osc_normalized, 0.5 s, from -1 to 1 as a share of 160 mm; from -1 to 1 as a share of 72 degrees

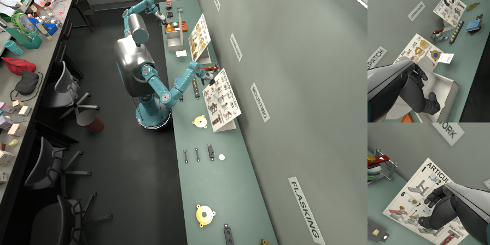R 462 -493 213, 0 0 -100, 92 -39 0, 35, tips 15 21 124, 24 72 125, 6 72 125. L 421 300 242, 0 -1 -100, -70 71 -1, 24, tips 16 -20 106, 16 -74 107, 6 -43 74. Base. Camera -33 -1150 1168, 17 41 -90, 90 -44 -3

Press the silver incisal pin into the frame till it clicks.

[0.000, 0.000, 0.000, 0.000, 0.000, 0.000, 0.27, 0.000, 0.000, 0.000, 0.000, 0.000, 0.000, 0.000, 0.000, 0.000, 0.001, 0.000, 0.002, 0.000, 0.000, 0.000, 0.50, 0.000, 0.000, 0.000, 0.000, 0.000, 0.000, 0.000, 0.000, 0.000, -0.256, -0.743, -0.196]
